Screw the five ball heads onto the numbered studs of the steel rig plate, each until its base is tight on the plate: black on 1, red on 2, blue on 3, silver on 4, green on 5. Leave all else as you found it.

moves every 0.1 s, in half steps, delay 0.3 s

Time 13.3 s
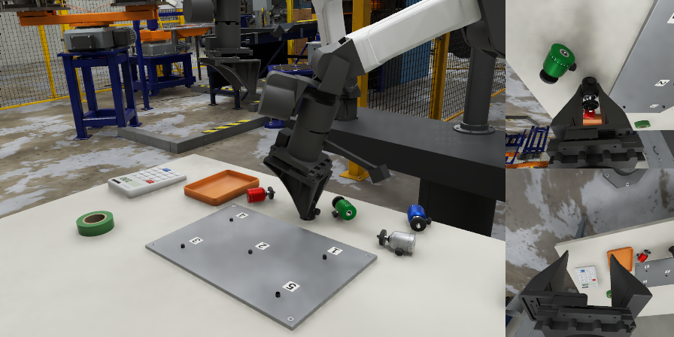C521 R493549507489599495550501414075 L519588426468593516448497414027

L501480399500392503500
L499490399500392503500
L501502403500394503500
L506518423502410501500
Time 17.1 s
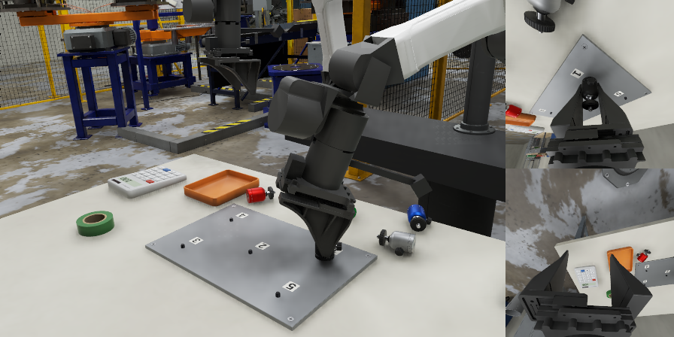C521 R493549507489599495550501414075 L521587389464593500492497400027

L498510499506506499500
hold
hold
L498496499502498501529
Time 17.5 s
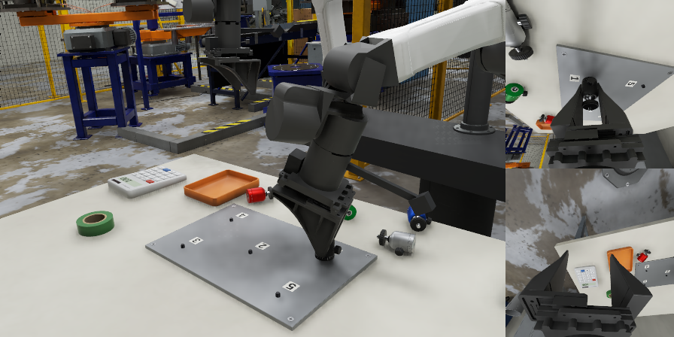C521 R493549507489599495550501414075 L521587389468594513455497411027

L498480496498498503500
L498456493
L499434492498490506500
L494442498500454510500
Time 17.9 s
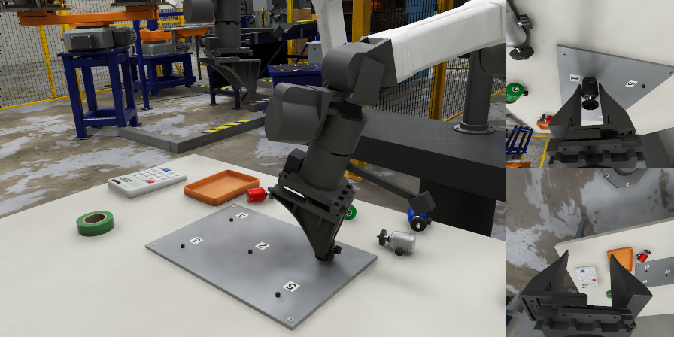C521 R493549507489599495550501414075 L521586389468594513455497411043

L493468502501412511500
L499484502503388512500
L498490503500384513500
L498498506498384512500
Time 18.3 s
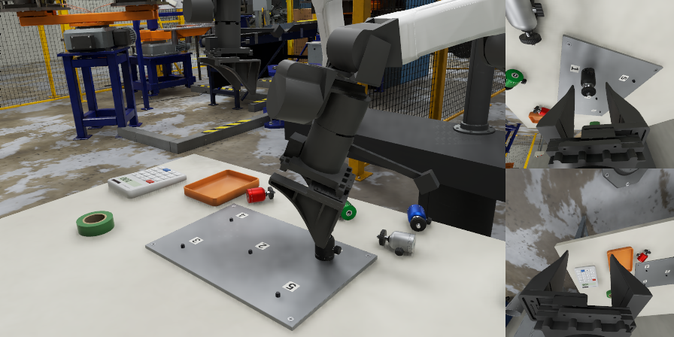C521 R493549507489599495550501414075 L521580389465593506473496404056

L498506509498384509500
L499500507495386509500
L498496503494400508460
L495494496495480506460
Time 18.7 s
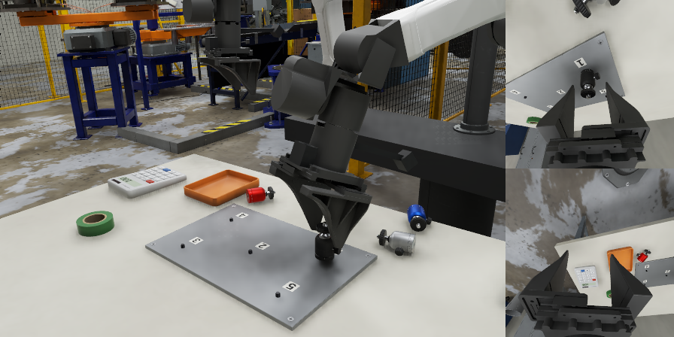C521 R493549507489599495550501414075 L522581389466591477550497413056

L497496495499564502463
L498498503500616500500
L498500503500630497500
L500508503501630496500
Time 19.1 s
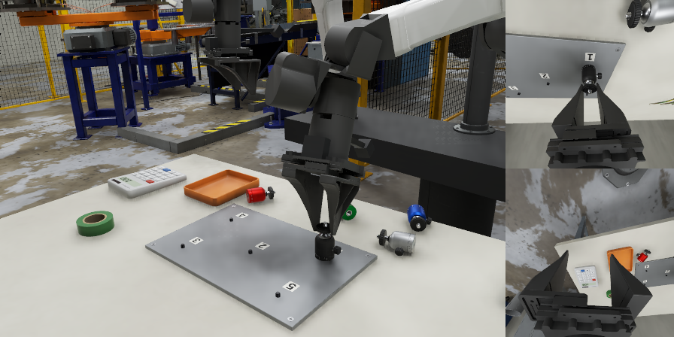C521 R493549507489599495550501414075 L522579389473589463580499440024

L503516502502630494500
L502518501501628496500
L502514501501614496523
L502506501501532498500
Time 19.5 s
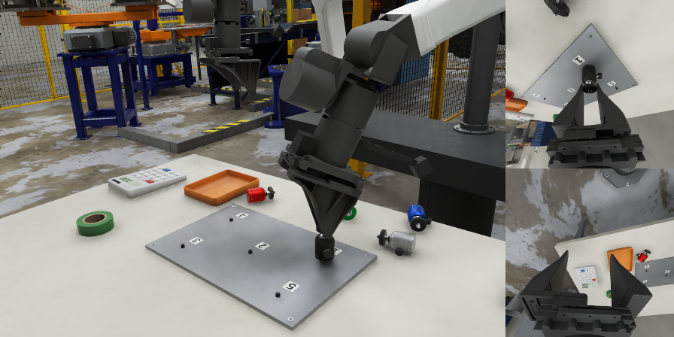C521 R493549507489599495550501414075 L521579389456590495505496400024

L500496500500438503500
L505494497502384504500
L502488501501372506500
L496490505501372506500
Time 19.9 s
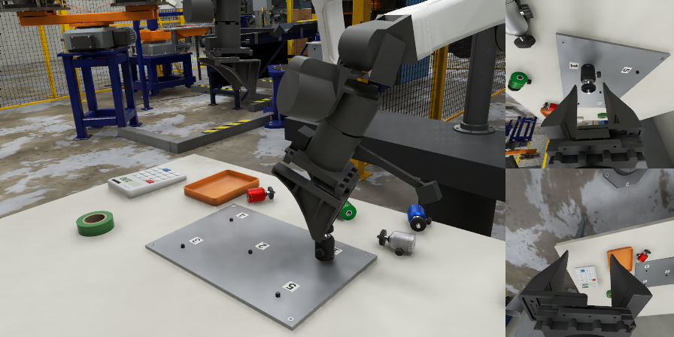C521 R493549507489599495550501414075 L520580390459590514460496409047

L495494506499374504500
L495494503498372506500
L492498501498390506461
L497500498500472503500
